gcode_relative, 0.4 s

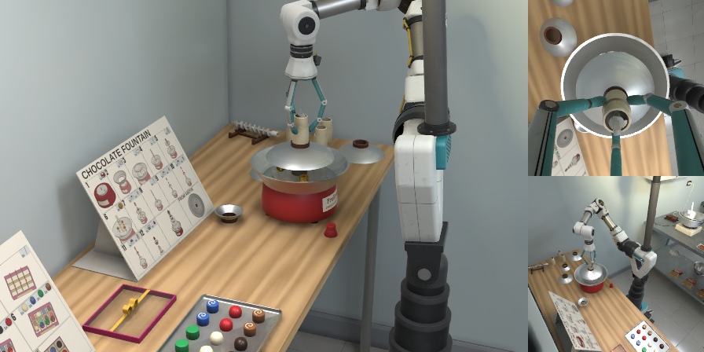R 392 -234 246, -1 1 -100, -68 73 1, 38, tips 0 -25 198, 22 13 199, -22 13 199. Base. Camera -122 1843 1078, 26 -87 -42, -96 -29 0

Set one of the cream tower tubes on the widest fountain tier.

G91 G1 X-0.1 Y-0.6 Z-0.2 A0.0 B0.0 C0.0 S42.8
M100 (thumb) 0.0 -21.0 5.3
M100 (index) 27.6 16.6 10.1
M100 (middle) -26.5 15.8 9.0
